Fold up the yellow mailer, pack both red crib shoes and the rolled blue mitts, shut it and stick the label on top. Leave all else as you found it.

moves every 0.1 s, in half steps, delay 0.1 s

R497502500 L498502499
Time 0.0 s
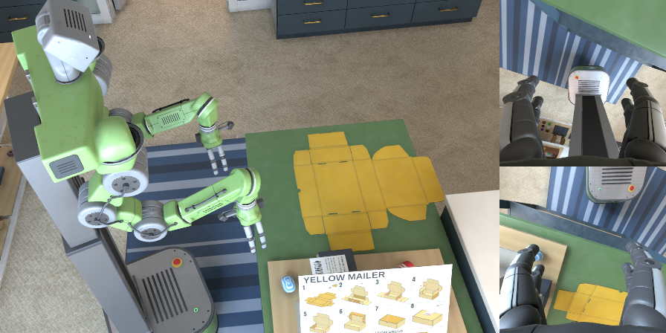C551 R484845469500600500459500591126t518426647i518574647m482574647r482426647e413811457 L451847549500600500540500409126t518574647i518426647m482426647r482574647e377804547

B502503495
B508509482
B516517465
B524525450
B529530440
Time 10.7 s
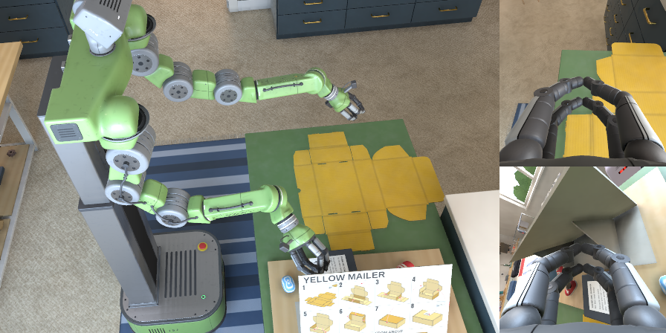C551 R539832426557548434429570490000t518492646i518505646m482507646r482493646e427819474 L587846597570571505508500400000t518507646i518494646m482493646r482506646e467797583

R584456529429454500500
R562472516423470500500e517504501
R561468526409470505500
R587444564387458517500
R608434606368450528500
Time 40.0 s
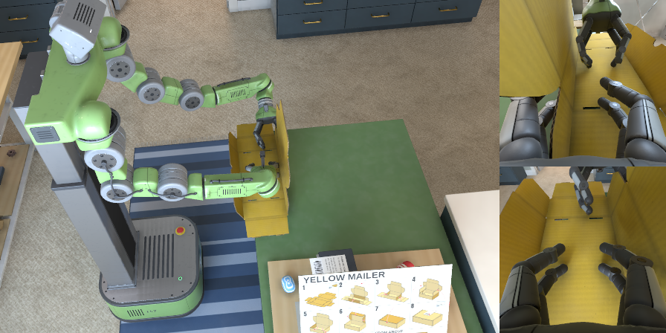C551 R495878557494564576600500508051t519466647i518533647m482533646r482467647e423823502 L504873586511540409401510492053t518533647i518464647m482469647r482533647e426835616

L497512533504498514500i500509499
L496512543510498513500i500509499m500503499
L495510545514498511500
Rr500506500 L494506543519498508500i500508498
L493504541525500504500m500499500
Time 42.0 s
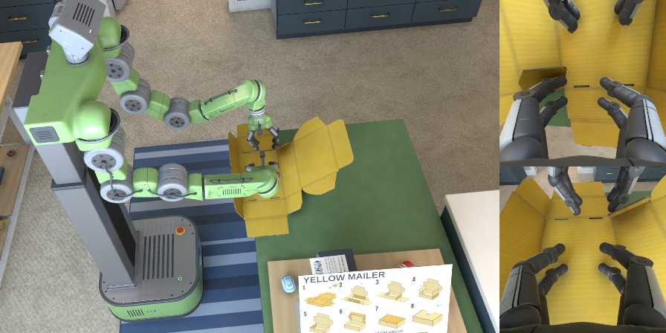C551 R495878557494564576600500507051t519466647i518533647m482533647r482467647e423823502 L500874583515598484401515502049t518533647i518468646m482467647r482533647e418839595

L524522476
L515514484
Li500498500
hold
Rm500502501
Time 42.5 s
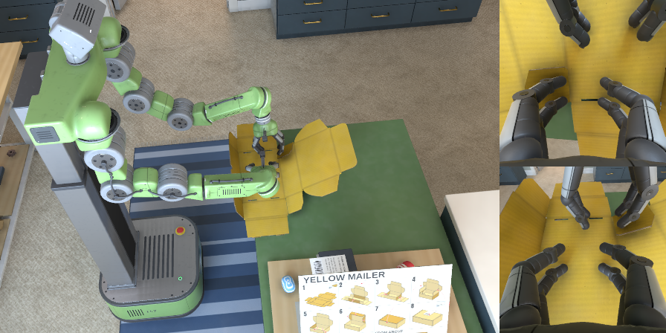C551 R495878557494564576600500507051t519466647i518533647m482533647r482467647e423823502 L503877580515598484401515502050t518533647i518467646m482467647r482533647e420839594

hold
hold
L502504501
L502506501
Rm500501500 Li500500501
Rr500505499
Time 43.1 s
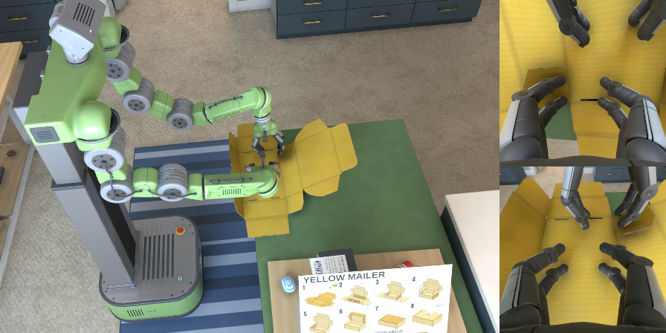C551 R495878557495564576600500507051t519466647i518533647m482534647r482468647e423824502 L503877580515598484401515502051t518533647i518466646m482467647r482533647e420839594

hold
hold
Rr500504500 L488488518500500503500
Rm500499500 L476472537499500504500
L472470552498496506500
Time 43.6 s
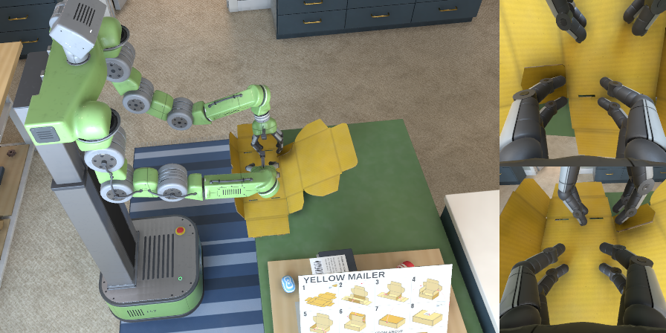C551 R495878557495564576600499507051t519466647i518533647m482535647r482468646e423824502 L501874584514598484401514502050t518533647i518466647m482467647r482533647e419838595

Rr500503500 L473476563497494510500i500501499
Rm500498500 L477484574494492513500
Rr500502501 L476494578492494514500
Rm500497500 L460508573488516516500
Rr500501501 L442520561485540516500
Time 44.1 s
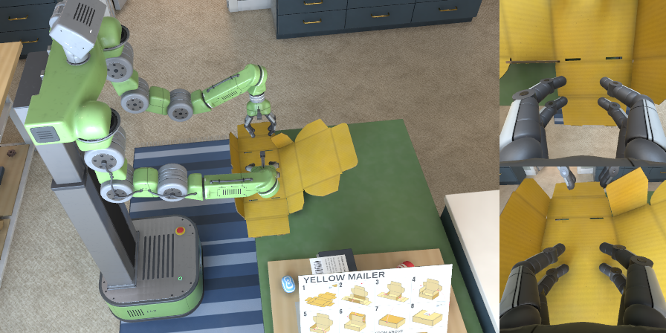C551 R495878557495564576600499507051t519466647i518533647m482535647r482469646e423824502 L494870601505598478400504498049t518533647i518468646m482467647r482533647e419835602

Rm500497500 L429526548482552514500
L423528536480552509500
Rm500496500 L417526518486534504500
Rr500500501 L416522503495516503500
L446512498
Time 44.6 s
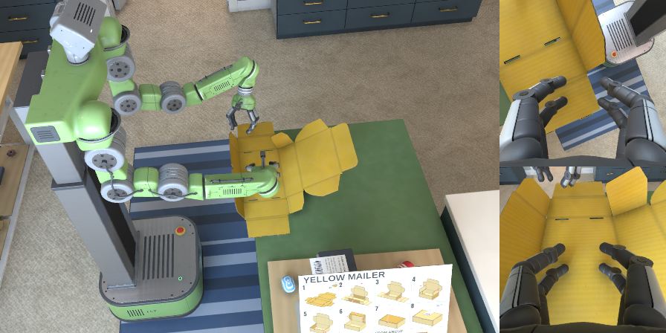C551 R495878557494564576600500508051t519466647i518533647m482534647r482468646e423823502 L470876611486593466407499536049t518533647i518468646m482467647r482533647e407830607

Rm500496500 L481506498
Rr500499501
Rr500498501
Rr500498501
hold
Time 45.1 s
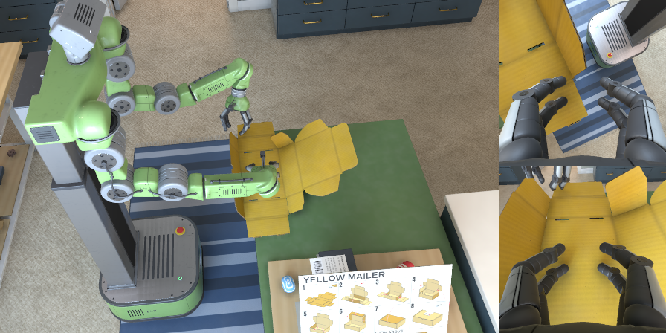C551 R495878557494564576600500508051t519466647i518533647m482532647r482468646e423823502 L468877610485593466407498537049t518533647i518468646m482467647r482533647e405830607

Le496472499
Rm500499500r500498501 L497504498
hold
L501502498
Rr500497501
Rm500499500
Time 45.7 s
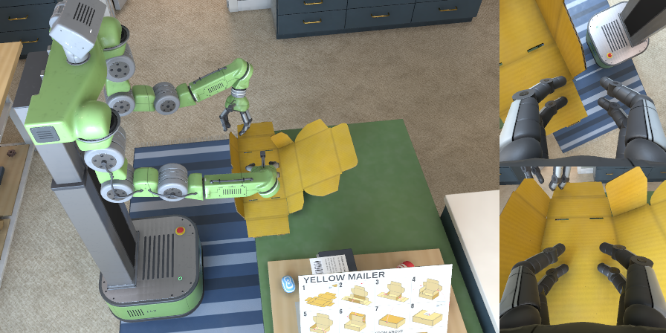C551 R495878557495564576600500508051t519466647i518533647m482532647r482468646e423823502 L468877610485593466407498537049t518533647i518468646m482467647r482533647e405829607

Rm500501500 L500504487
L505504465
Rr500497502e497504500 L510502455501496498500e498488486
L515500456504490498500e497486485
Rr500496502e497504500 L521496471511476499500e496484486
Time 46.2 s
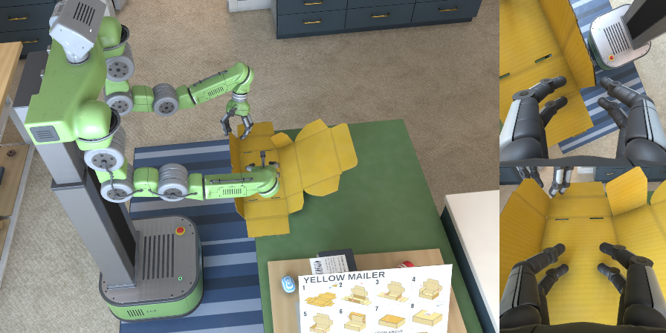C551 R495878557494564576600500508051t519466647i518533647m482532646r482468647e423824502 L470876602486594467406498533049t518533647i518468646m482467647r482533647e404829604

Rm500501500 L531492494521456496500e494490488
Re496506499 L538490507522442497500e501488493
Rm500502500e496506499 L538494507519432505500e514484496
Rr500495501 L540494498514430511500
Rr500494501 L538496484510430516500
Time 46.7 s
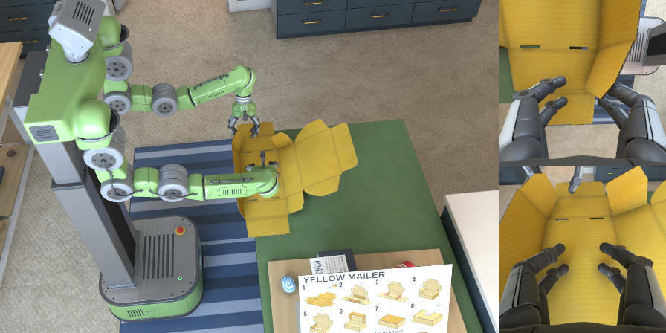C551 R495878557494564576600500508051t519466647i518533647m482533646r482469647e423824502 L479874602497598480401493486050t518534647i518468646m482467647r482533647e405827602

L531500471506438518500
L521502458503452515500
L510502452503464512500
Rr500494502 L500504449502476507500t500499500
Rm500502501 L491508450500486503500
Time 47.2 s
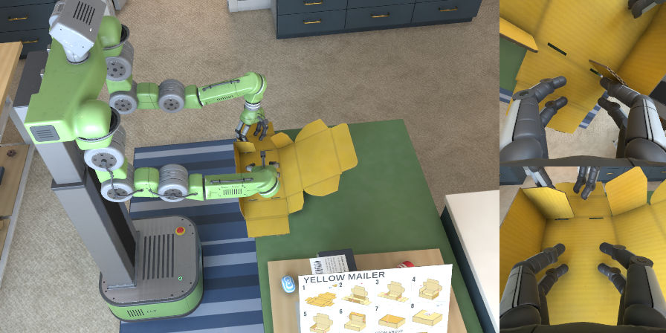C551 R495878557494564576600500508051t519466647i518533647m482533646r482468646e423824502 L485874592491598482420482442049t518533647i518468646m482467647r482533647e413820599

L485510455500492500500
L481512462
L479514465
Rr500493501 L484512472
L493508487t500501500
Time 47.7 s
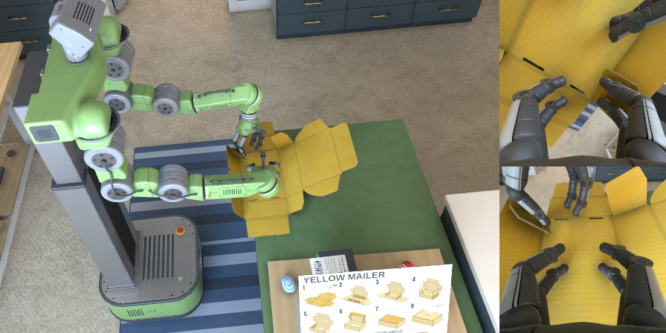C551 R495878557494564576600500507051t519466647i518533647m482533647r482468647e423824502 L480876581492598482423482438049t518532647i518468646m482467647r482531646e408821595

hold
Lr500503500
hold
Rr500493501 L502494504r500504500
L507480511r500504501
L510466513e518482504
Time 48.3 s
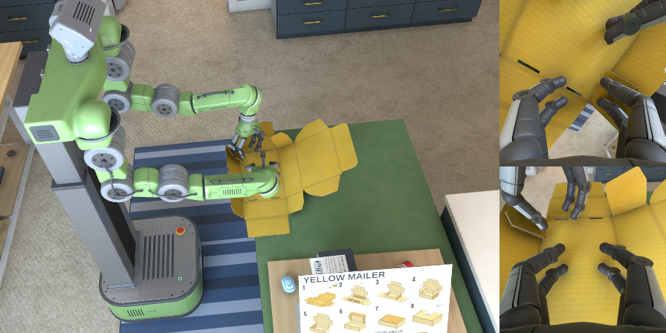C551 R495878557495564576600500507051t519466647i518533647m482533647r482467646e423824502 L480875581492598482423482438049t518533647i518468646m482467647r482533646e409820595

Re503494500 L510458510r500500501
L508452506r500499500
Rm500503500 L505448504
Rr500493502 L503446502r500499499
L504444501e516468500
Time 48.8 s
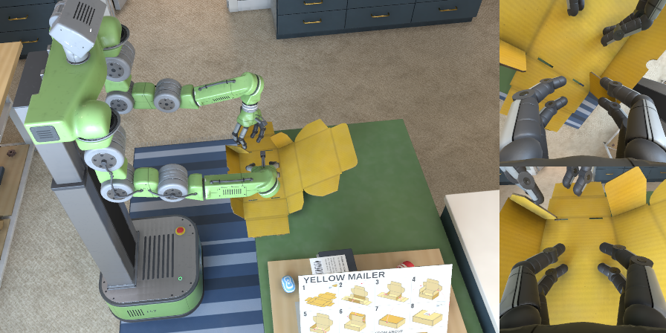C551 R495878557495564576600500507051t519466647i518533647m482533647r482467646e423824502 L483862583492598482423482438049t518533647i518468646m482467647r482534647e412813596

R493506492 L512454492501518496500e522482495
R494490482e498488493 L525474479504552488500e528492487
R499480456m500499500r500493501e500480484 L535488469506574482500e532498479
R504478421501498498500m500498500r500501499 L539492464508580481500e533494478
R503486400500498500500r500505499 L534496463509582482500e529494477
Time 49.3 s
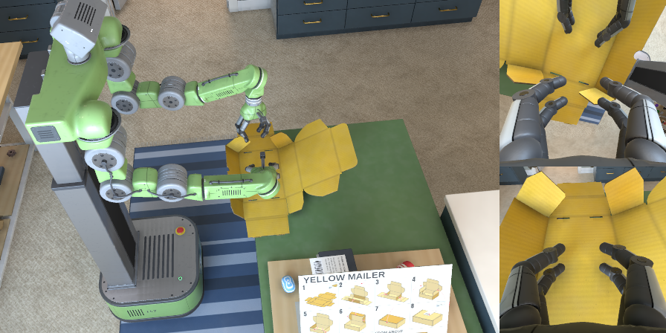C551 R495875552494565576600500508051t519466647i518533647m482535647r482461648e422823500 L488853580495599486406490466049t518533647i518468646m482467647r482533646e417812593

R505486394498498499500r500506499 L530500462508584483500
R499494395490492497500r500504499e515494468 L521512463506586487500e516502487
R491500399476480491500t500501500 L513524464503586490500
R485508404464470487500 L505534465502586494500
R481512408457462486500 L502538466501586496500
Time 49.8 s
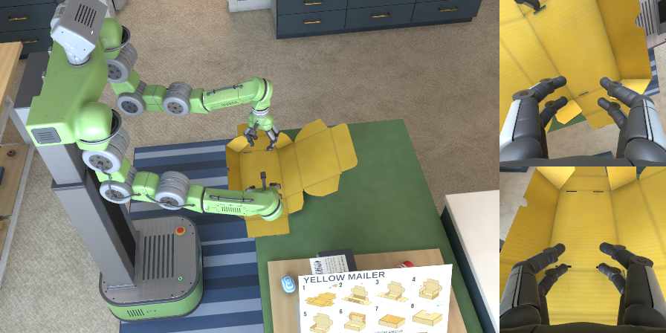C551 R495873524491571570599497515051t519467647i518533647m482533647r482467647e424821491 L496855570500600494410503544049t518533647i518468646m482467647r482533646e422813587

R474516413455458490500 L500546467499580494500
R467516415455456492500 L500556474499570494500
R449518432464464494500 L500562484500556497500
R421518458480480497500 L499562492500542497500
R424516480 L497558495500532497500
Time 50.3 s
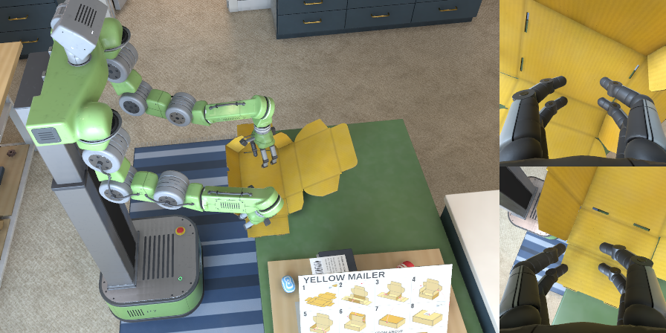C551 R486877500480592535587500549050t519467647i518533647m482533647r482467646e422819491 L497868562500600495459505591049t518533647i518468646m482467647r482533646e423823584

R460508496 L497550498500524497500
L498540499500514497500
L500528500
R500504500 L500522500
R497504500499500502500 L500518500500500500500
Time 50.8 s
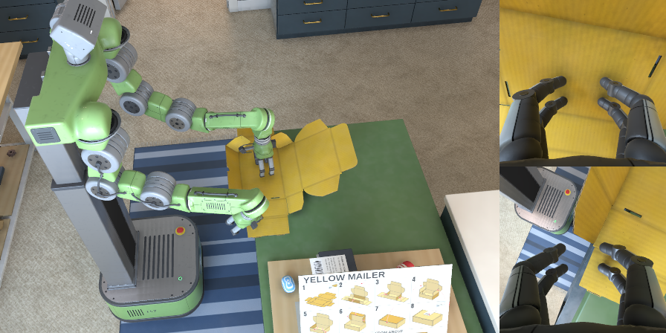C551 R477879498480593531586501552050t519467647i518533647m482532646r482467646e413821492 L497880561500600495478505597049t518533647i518468646m482467647r482533646e422829583

R497504500 L497520500r500500501
hold
hold
R497508526 Lt500500501r500500502
R496508547499500502500
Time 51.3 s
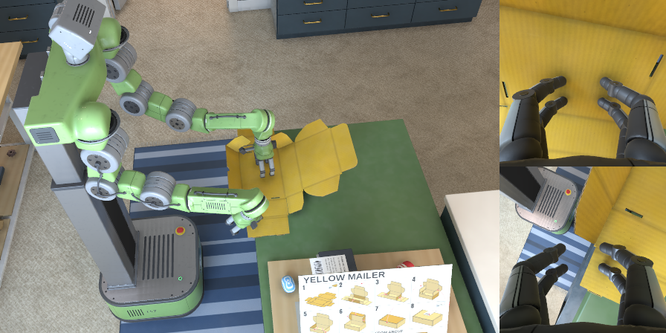C551 R476879498480593531586501552050t519467647i518533647m482533646r482467646e413821493 L497881561501600496478504597049t519533646i518468646m482467647r482533646e423829583

R496506553494508501500 L496520502
R504502547491518498500e486508517 Le496504505
R520492526484538495500m500503501e486510512 Le496502505
R535480507478554493500m500503501e493504509 Le496500505
R543476506478556498500m500501500e514488508
